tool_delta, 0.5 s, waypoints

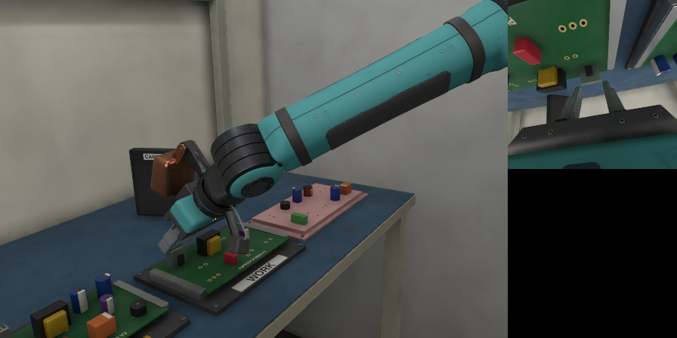R -144 321 690, -57 71 42, -59 0 -81, 39. Camera 391, -1 28 96, 100 4 0

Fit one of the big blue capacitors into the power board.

R467409460481500481500
